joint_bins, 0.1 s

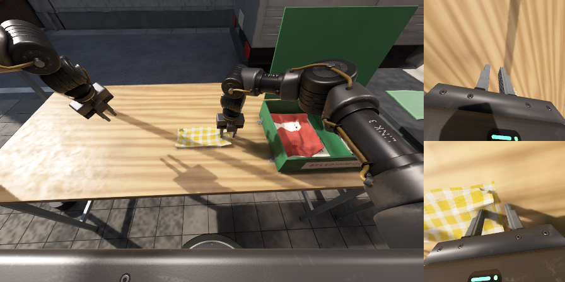R joints 90 5 -108 69 -71 4 151, 598 -72 813, 5 3 -100, 6 -100 -3, 46. L joints 119 49 -125 103 -64 1 17, 574 392 958, 30 2 -95, 78 -58 23, 20. Torso joints 685. Base. Head 0 52. Camera 123 0 1374, 62 0 -79, 0 -100 0

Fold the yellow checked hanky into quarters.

128 128 128 129 128 128 128 106 128 128 128 128 128 128 128 45 128 128 128 128 128 128
